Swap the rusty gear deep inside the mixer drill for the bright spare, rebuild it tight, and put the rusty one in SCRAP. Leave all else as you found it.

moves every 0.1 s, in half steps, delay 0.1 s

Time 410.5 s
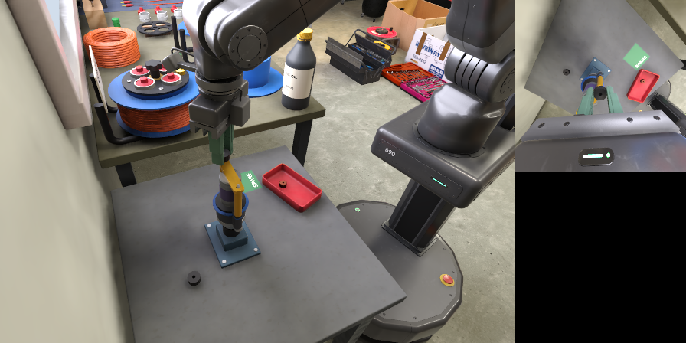C543 R488593357500600500548500587023e560479375

R503498500500610500500
R503498500500610500500
R503498500500610500500
R503498500500610500500
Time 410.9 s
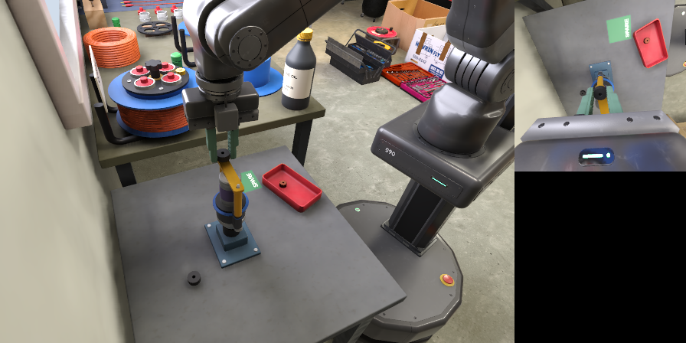C543 R488593357500600500597500523023e560479375

R503498500500612500500
R503498500500612500500
R503498500500612500500
R503498500500588500500
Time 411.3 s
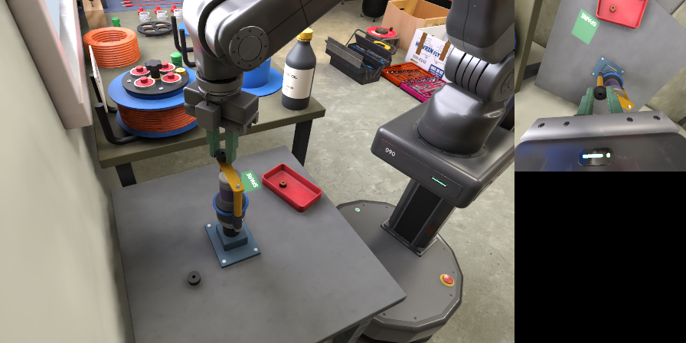C543 R488593357500600500583500444023e560479375

R502498501500544500500
R502498501500514500500
hold
hold
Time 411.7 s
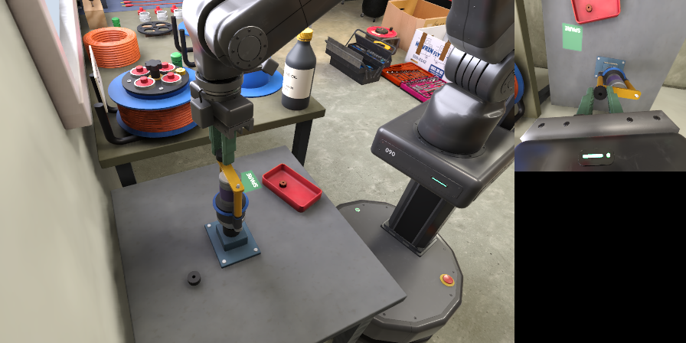C543 R488593357500600500563500422023e560479375

R503498500500502500513
hold
hold
hold
hold
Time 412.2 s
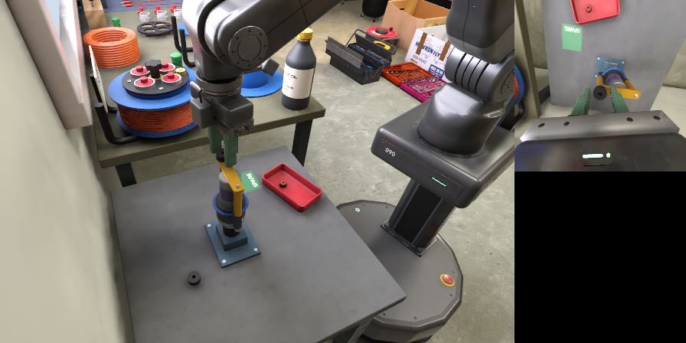C543 R488593357500600500562500422036e560479375

hold
R502498501499476502500
R502498501500432500500
R502498501500402500500
R500500500500394500500
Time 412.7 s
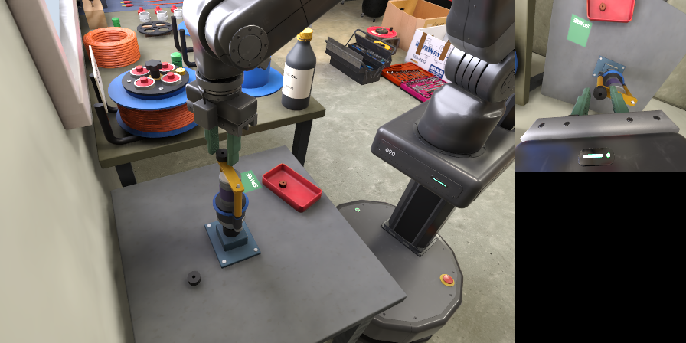C543 R488593357500600500585500447036e560479375

R502498501500392500500
R503498500500392500500
R503498500500392500500
R503498500500392500500
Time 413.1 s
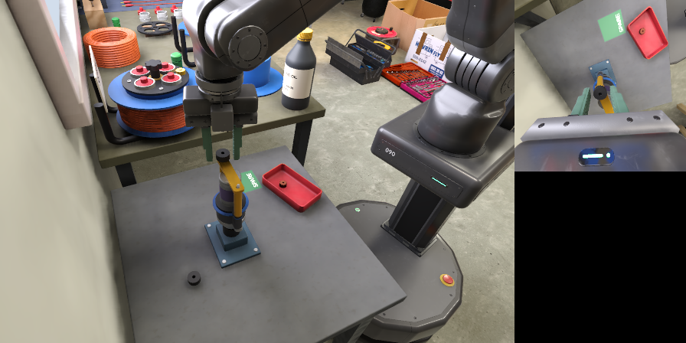C543 R488593357500600500597500525036e560479375

R502498501500392500500
R502500501500392500500
R502500501500392500500
R503498500500394500500
